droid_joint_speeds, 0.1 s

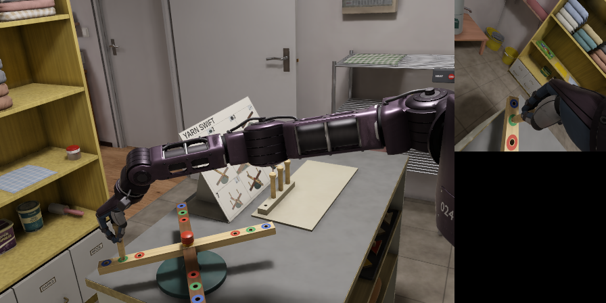R joints 76 33 -73 32 57 -54 33, 683 -377 141, -3 1 -100, 88 -48 -4, 0, tips 14 32 103, 19 40 103, 6 50 105, -9 36 46, -19 35 42. Torso joints 740. Base. Camera 532 480 666, -13 -92 -38, -98 17 -7

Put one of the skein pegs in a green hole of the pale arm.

[-0.05, -0.08, 0.03, -0.17, 0.02, 0.11, -0.09, 1.00, -0.014, -0.017, 0.001, 0.000, 0.000, 0.000, 0.000, 0.000, 0.000, 0.000, 0.000, 0.000, 0.000, 0.000, 0.000, 0.000, 0.000, 0.000, 0.00]
